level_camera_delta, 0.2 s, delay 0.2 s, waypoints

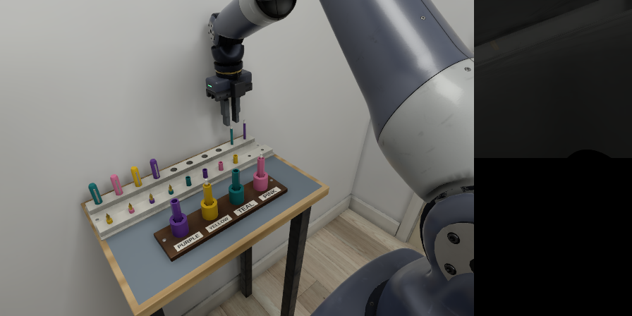R -26 355 696, 0 100 0, 79 0 62, 19. Base. Camera 434, -2 57 82, 100 3 0

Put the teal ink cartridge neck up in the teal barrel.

R498516500500500500500 B500501500
